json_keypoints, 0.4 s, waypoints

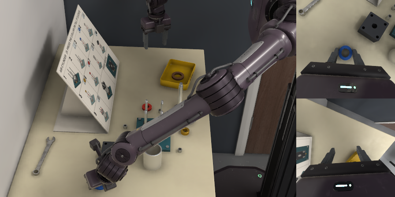R 448 -283 935, 0 0 -100, -91 -43 0, 70. L 595 382 868, 27 -46 -84, -87 -50 0, 45. Base. Camera 424 1305 1995, 2 -76 -65, -100 -4 2
{"right": {"points": [448.1, -283.6, 1054.6, 489.2, -264.2, 934.7, 407.4, -302.6, 934.5]}, "left": {"points": [563.0, 437.8, 969.1, 566.8, 365.9, 867.9, 623.1, 398.3, 867.7]}, "base": [0.0, 0.0, 0.000]}

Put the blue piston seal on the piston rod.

{"right": {"points": [447.8, -283.4, 1054.8, 488.9, -264.0, 934.9, 407.2, -302.4, 934.7]}, "left": {"points": [521.7, 372.9, 1073.6, 520.6, 301.8, 971.8, 577.9, 329.6, 971.8]}, "base": [-0.1, -0.1, 0.000]}
